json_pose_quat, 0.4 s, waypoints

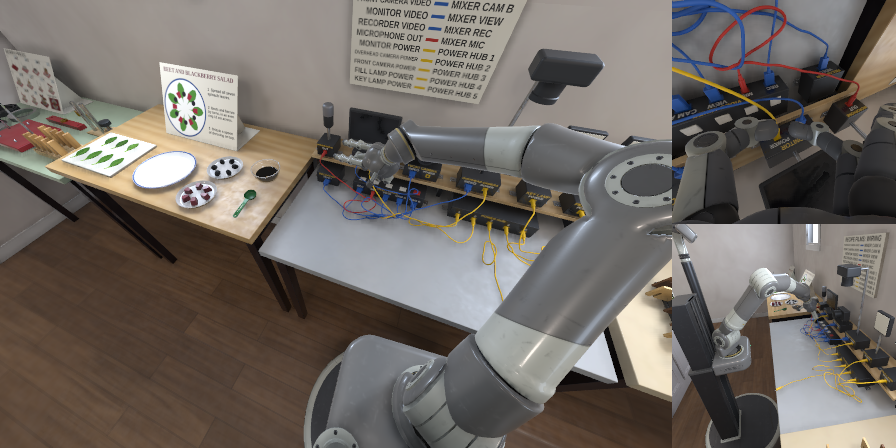R 693 252 151, 49 37 -79, 10 88 47, 12, tips 0 -19 157, 30 122 159, 0 16 159, -30 124 157. Base. Head 16 52. Camera 13 177 700, 59 17 -79, 28 -96 0
{"arm": {"position": [0.693, 0.252, 0.151], "rotation": [0.234, 0.110, 0.939, 0.224], "gripper": 0.012, "thumb": [0.000, -0.019, 0.157], "index": [0.030, 0.122, 0.159], "middle": [0.000, 0.016, 0.159], "ring": [-0.030, 0.124, 0.157]}, "base": [0.000, 0.000, 0.000], "head": [0.281, 0.906]}

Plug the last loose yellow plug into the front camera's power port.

{"arm": {"position": [0.660, 0.212, 0.175], "rotation": [0.259, 0.207, 0.926, 0.181], "thumb": [0.000, -0.019, 0.158], "index": [0.030, 0.126, 0.156], "middle": [0.000, 0.017, 0.160], "ring": [-0.030, 0.125, 0.158]}, "base": [0.000, 0.000, -0.001], "head": [0.282, 0.906]}
